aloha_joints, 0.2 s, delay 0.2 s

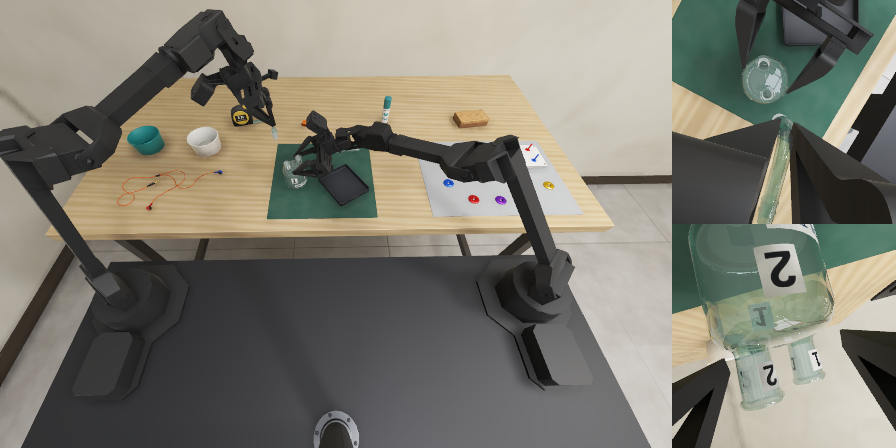R joints 46 47 61 70 42 -87, 434 105 940, -2 89 -45, -100 -1 2, 65. L joints 39 17 60 11 92 146, 409 144 1099, 3 -26 -97, -96 -27 5, 7. Camera -137 -1 1493, 54 -1 -84, -2 -100 0
[0.673, 0.303, 1.043, 0.187, 1.609, 2.544, 0.11, 0.805, 0.812, 1.072, 1.222, 0.737, -1.516, 0.99]

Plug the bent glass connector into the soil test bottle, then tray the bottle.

[0.673, 0.303, 1.042, 0.187, 1.609, 2.544, 0.03, 0.845, 0.949, 0.857, 1.138, 0.737, -1.396, 0.99]
